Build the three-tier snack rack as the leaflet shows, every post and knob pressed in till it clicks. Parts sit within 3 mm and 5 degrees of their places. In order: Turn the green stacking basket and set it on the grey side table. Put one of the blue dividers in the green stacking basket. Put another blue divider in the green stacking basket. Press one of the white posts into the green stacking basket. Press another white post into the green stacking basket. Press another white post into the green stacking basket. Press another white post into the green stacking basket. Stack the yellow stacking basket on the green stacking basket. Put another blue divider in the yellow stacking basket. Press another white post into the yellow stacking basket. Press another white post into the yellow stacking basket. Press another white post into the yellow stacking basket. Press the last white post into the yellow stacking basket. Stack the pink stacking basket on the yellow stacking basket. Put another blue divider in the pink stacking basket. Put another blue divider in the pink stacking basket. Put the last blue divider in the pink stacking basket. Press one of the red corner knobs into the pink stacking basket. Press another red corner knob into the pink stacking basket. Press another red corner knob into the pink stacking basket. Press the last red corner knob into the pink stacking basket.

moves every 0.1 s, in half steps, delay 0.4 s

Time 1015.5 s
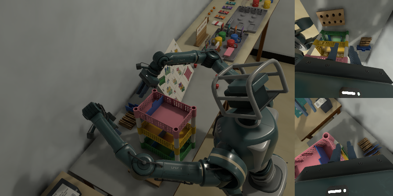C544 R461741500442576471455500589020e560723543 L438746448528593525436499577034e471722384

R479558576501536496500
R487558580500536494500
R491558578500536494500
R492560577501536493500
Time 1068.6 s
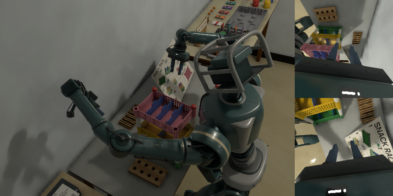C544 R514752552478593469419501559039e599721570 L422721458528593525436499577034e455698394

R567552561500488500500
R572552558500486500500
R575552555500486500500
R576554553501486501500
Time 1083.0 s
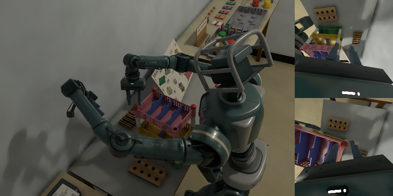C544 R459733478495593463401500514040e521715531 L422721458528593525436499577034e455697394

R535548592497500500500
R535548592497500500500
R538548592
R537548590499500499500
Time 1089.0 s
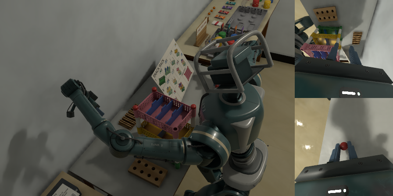C544 R585818589492585447401500516023e621730563 L422721458528593525436499577034e455698394

R447420478
R428430469500496500500
R418442466
R411446465499496499500
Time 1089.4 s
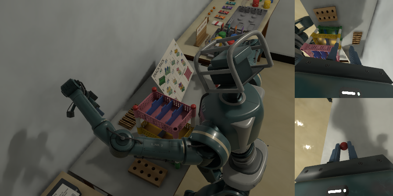C544 R584812588492585447401500515023e623726563 L422721458528593524436499577034e455698394

R409450463
R409450463500496500500
R411450465e455516516
R411450465500496500500
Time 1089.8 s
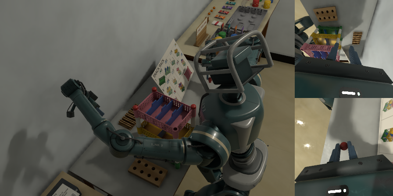C544 R569796582493585448401500513023e624723563 L422721458528593524436499577034e455698394

R411450465
R409452463500498500500
R409452466499496501500
R409450466
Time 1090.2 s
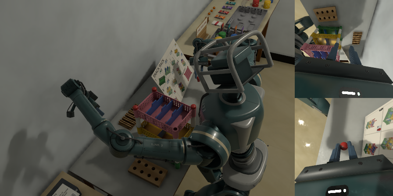C544 R548785575495585447401501510023e616727566 L422721458528593524436499577034e455698394

R409450463501498501500
R409450463501496501500
R408450465
R409450463499498501500e408482492
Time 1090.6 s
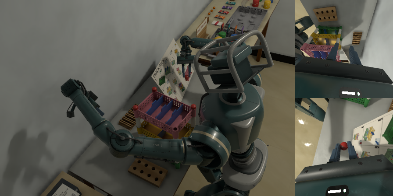C544 R528774567497585447400501507023e601732569 L422721458528593524436499577034e455698394

R417448454500496500500e417462490
R428444442500496500500
R449442429
R471442416500496503500
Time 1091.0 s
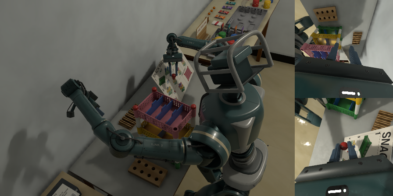C544 R508763559498585447400501505023e581732569 L422721458528593524436499577034e455698394

R493446410
R507448403500496500500
R515450403
R517450402499496499500
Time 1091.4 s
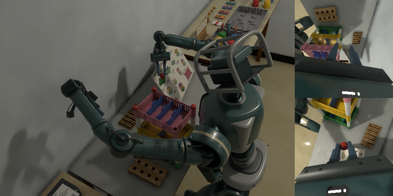C544 R492750546500585447400501502023e565725567 L422721458528593524436499577034e455698394

R517450404
R515450403500496500500
R515450403e467466483
R515450403500496500500
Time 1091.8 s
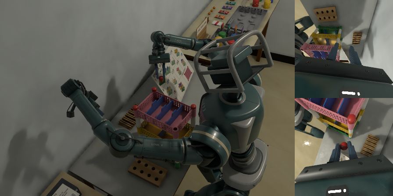C544 R492739525500585447400500500023e561722565 L422721458528593524436499577034e455698394

R515450403499496501500
R515452403499496501500
R515450403
R515450403499496499500
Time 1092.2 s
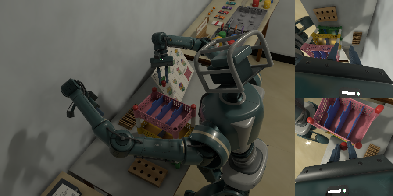C544 R496727504502585448400500497023e554716563 L422721458528593524436499577034e455698394

R515450403
R515452403499496501500
R517462402499496501500
R515482403500496500500
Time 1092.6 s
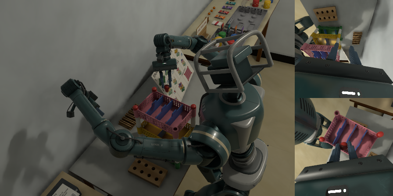C544 R499716482503585447400500495023e545708556 L422721458528593524436499577034e455698394

R511528423
R508574450499498501500
R503594479497496500500e493546510
R500592494
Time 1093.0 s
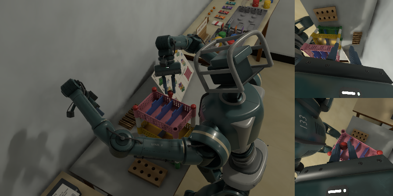C544 R503706461505585447400500491023e535698545 L422721458528593524436499577034e455698394

R500576500500498500500
R501556501
R500528503
hold
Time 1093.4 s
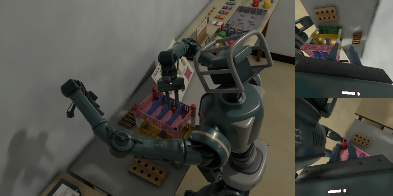C544 R505719448506585447401500489023e530702541 L422721458528593524436499577034e455698394

R500500500
hold
hold
hold
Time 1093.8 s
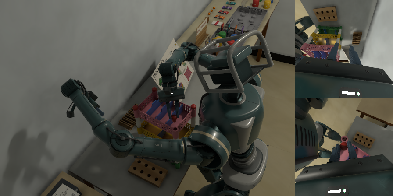C544 R505731448506585447401500488023e530709543 L422721458528593525436499577034e455698394

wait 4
R499504486
R502506472
R501506469499498499500
R503508473
R502510483
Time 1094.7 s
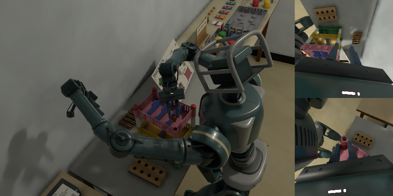C544 R505731448506585447401500488023e530709543 L422721458528593524436499577034e455698394

R502512489
R501516493
R500520497
R500520500
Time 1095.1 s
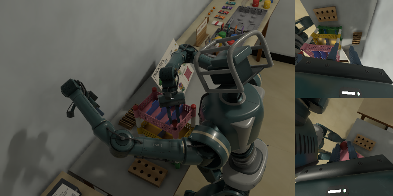C544 R505733442507585447401501487023e527709539 L422721458528593524436499577034e455698394

R500518500
hold
hold
R499500501
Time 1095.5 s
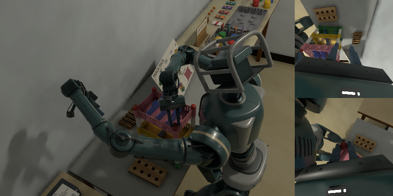C544 R505737441507585447401501487023e526711538 L422721458528593525436499577034e455698394

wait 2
R500500500
R500504500
R500514500
R500520500
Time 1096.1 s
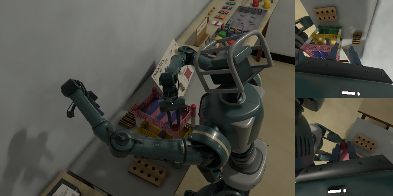C544 R505739441507584447401501487023e527712538 L422721458528593525436499577034e455698394

R500520500
R501524501504500501500
R501532501
R500540503508500500500
R500548503510500498500
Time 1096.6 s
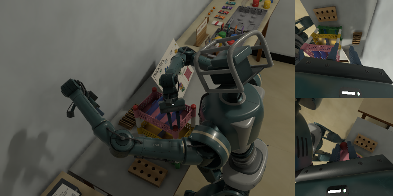C544 R505741441507584447401500487023e527713539 L422721458528593525436499577034e455698394

R499548501
R499546501510500498500
hold
hold
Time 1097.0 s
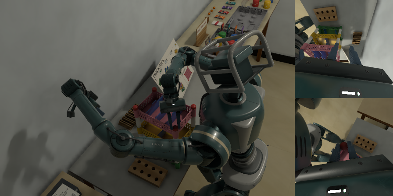C544 R505741441506584446401499487023e527714539 L422721458528593525436499577034e455698394

hold
R500528500507500498500
R500510500503500497500
R500500500
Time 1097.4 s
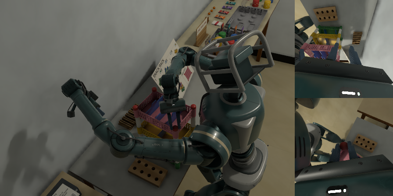C544 R505742441506584446401499488024e527714539 L423721458528593525436499577034e455698394

R500492500501500499500
hold
R500494500
hold
hold
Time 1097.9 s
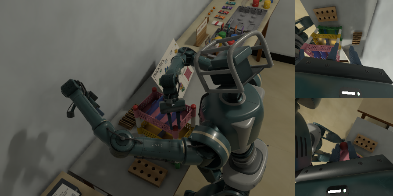C544 R505741441507584447401500488024e527714539 L422721458528593525436499577034e455698394

hold
R500506500
R500510500500500500516
R500508500
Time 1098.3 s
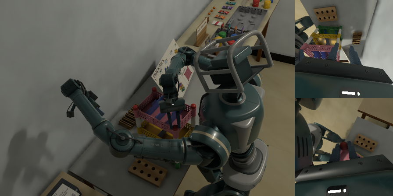C544 R505740441507584447401501488024e527713539 L422721458528593525436499577034e455698394

R500504500
hold
R500496500
R500466500
R504434501500500500530
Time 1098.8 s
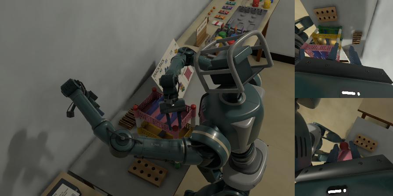C544 R505742441507585447401500488039e527714539 L422721458528593525436499577034e455698394

R528428514
R551438530
R561446537
R558452534
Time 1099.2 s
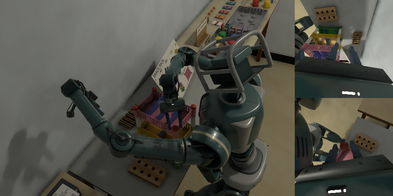C544 R505739441507584447401501488040e527712539 L422721458528593524436499577034e455698394

R548458527
R536466522
R522482512
hold
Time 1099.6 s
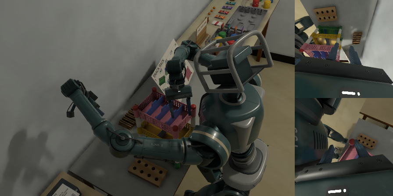C544 R514724446507584447401500488067e531705543 L422721458528593525436499577034e455698394

hold
hold
hold
hold
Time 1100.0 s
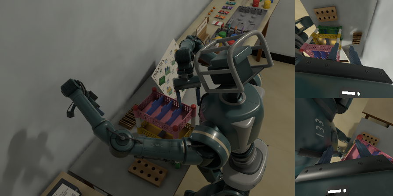C544 R523717451507584447401501488070e536702547 L422721458528593525436499577034e455698394

hold
hold
hold
hold
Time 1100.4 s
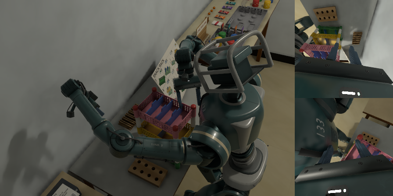C544 R523717451507584447401501488070e536702547 L422721458528593525436499577034e455698394

hold
hold
hold
hold
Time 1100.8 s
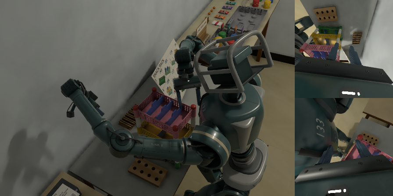C544 R523717451507584447401501488070e536702547 L422721458528593525436499577034e455698394

hold
hold
hold
hold
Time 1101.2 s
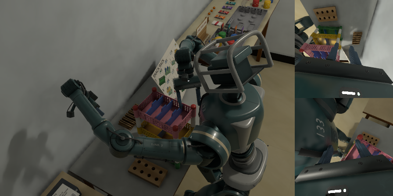C544 R523717451507584447401501488070e536702547 L422721458528593525436499577034e455698394

done
